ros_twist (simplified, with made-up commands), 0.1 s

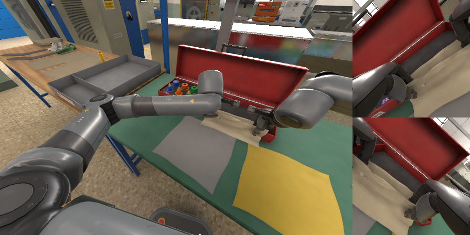R 500 -222 40, 0 1 -100, 96 -29 0, 5, tips 16 31 125, 24 52 125, 6 52 125, -13 42 59. L 556 -46 37, -1 0 -100, -96 27 1, 6, tips 16 -36 125, 24 -58 125, 6 -59 126, -13 -42 59. Base. Head 14 46. Camera 129 20 418, 68 17 -72, 25 -97 0

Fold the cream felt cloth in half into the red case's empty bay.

right_twist: {linear: {x: 0.002, y: 0.003, z: 0.015}, angular: {x: 0.00, y: 0.00, z: 0.00}}
right_gripper: {position: 0.000}
right_thumb: {thumb_x: 0.000, thumb_y: 0.000, thumb_z: 0.000}
right_index: {index_x: 0.000, index_y: 0.000, index_z: 0.000}
right_middle: {middle_x: 0.000, middle_y: 0.000, middle_z: 0.000}
right_ring: {ring_x: 0.000, ring_y: 0.000, ring_z: 0.000}
left_twist: {linear: {x: 0.003, y: 0.001, z: 0.018}, angular: {x: 0.00, y: 0.00, z: 0.00}}
left_gripper: {position: 0.000}
left_thumb: {thumb_x: 0.002, thumb_y: 0.014, thumb_z: 0.002}
left_index: {index_x: 0.000, index_y: 0.000, index_z: 0.000}
left_middle: {middle_x: 0.000, middle_y: 0.000, middle_z: 0.000}
left_ring: {ring_x: 0.000, ring_y: 0.000, ring_z: 0.000}
cmd_vel: {linear: {x: 0.000, y: 0.000}, angular: {z: 0.00}}
head: {pan: 0.00, tilt: 0.00}
